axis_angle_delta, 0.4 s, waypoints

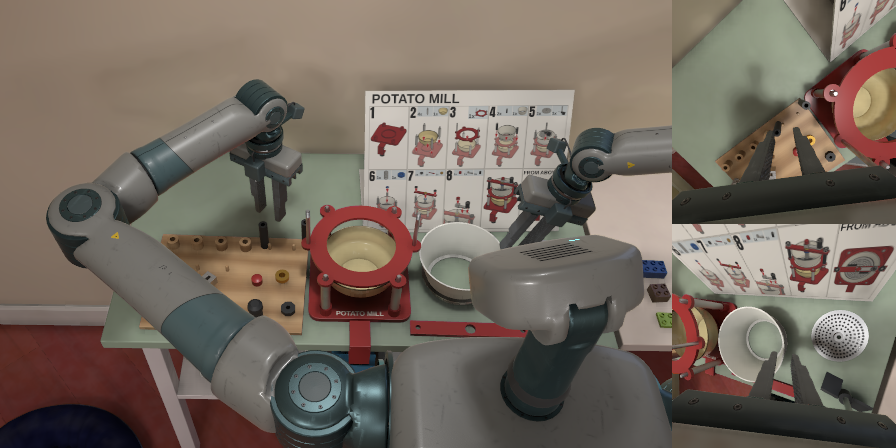R 528 -114 109, 0 31 -95, 1 -95 -31, 26. L 588 357 128, 0 0 -100, -48 -88 0, 34. Base. Camera -299 214 1131, 65 1 -76, 3 -100 1

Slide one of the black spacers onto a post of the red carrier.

right position: 0.0 0.0 0.0
left position: 0.1 2.0 -2.4; rotation: 0.81 -0.59 -0.02 0.4
base: 0.0 0.0 0.0
